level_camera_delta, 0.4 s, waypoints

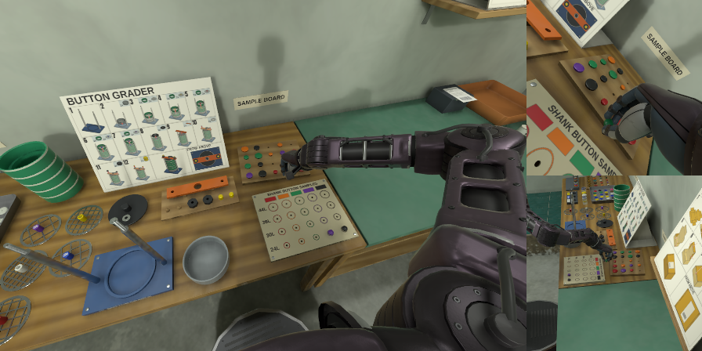R 80 529 433, 0 100 1, -45 -1 89, 8, tips 13 28 105, 21 49 106, 6 49 105, -8 35 49, -18 34 44. Base. Head -20 51. Camera 582, 0 78 63, 100 0 0

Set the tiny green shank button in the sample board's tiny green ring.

R535500402500471500492t501510497i499496498m500496499r500500500l500499501 E501500
